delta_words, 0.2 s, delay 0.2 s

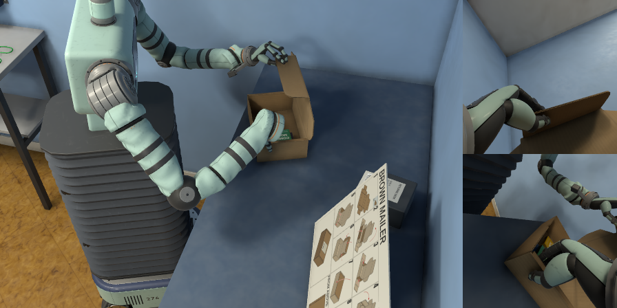R 67 1113 1151, 18 98 2, -10 0 100, 4, tips 14 31 104, 20 47 105, 3 47 105. L 115 938 1340, 75 19 -64, -27 96 -3, 0, tips 13 -33 104, 18 -42 106, 4 -44 104. Base. Camera 1173, -3 70 71, 100 4 0

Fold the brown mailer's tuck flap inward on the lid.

R right 0 tipaway 0 close 4t502523489i496485492m501493497 L right 3 down 25 away 1 tipaway 2 tipright 15t500477490i498518492m500507497 B500500500
